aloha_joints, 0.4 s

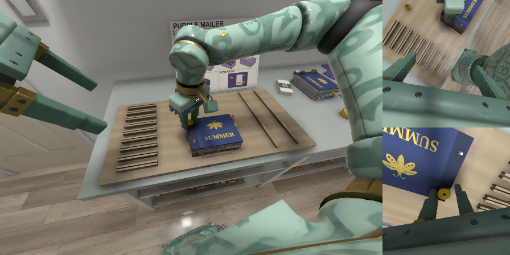R joints 125 35 -105 116 -105 94 -154, 463 -121 86, 1 3 -100, -41 91 2, 32. L joints 139 44 -89 119 149 -84 23, 415 68 267, 8 -46 -88, -99 -17 0, 110. Torso joints 196. Base. Head -21 51. Camera 203 -27 402, 58 -22 -78, -36 -93 0
[2.425, 0.760, -1.549, 2.079, 2.594, -1.470, 0.395, 1.00, 2.182, 0.614, -1.837, 2.026, -1.838, 1.633, -2.692, 0.30, 0.196, 0.000, 0.000, 0.000, -0.366, 0.894]

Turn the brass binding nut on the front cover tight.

[2.425, 0.760, -1.549, 2.080, 2.594, -1.470, 0.395, 1.00, 2.182, 0.616, -1.836, 2.026, -1.836, 1.635, -2.699, 0.00, 0.196, 0.000, 0.000, 0.000, -0.365, 0.894]
